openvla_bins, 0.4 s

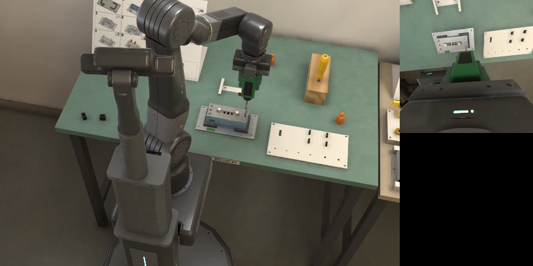R 155 -153 1595, -1 60 80, 97 19 -12, 42. Base. Camera 1432, 2 -60 -80

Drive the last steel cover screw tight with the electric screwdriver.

127 134 136 130 129 129 74 128 128 128
